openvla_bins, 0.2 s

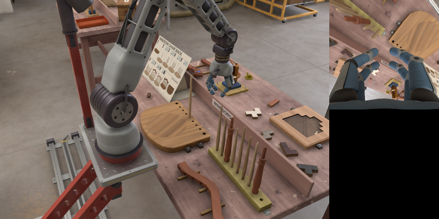R 236 -81 1292, 3 80 60, -88 -26 39, 24, tips 19 -20 146, 18 20 147, -18 20 146, -18 -20 146. Base. Camera 1012, -2 -82 -57

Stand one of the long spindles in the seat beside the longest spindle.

134 138 118 128 107 114 49 128 128 128 128 128 128 128 128 128 128 128 128 128 128 128
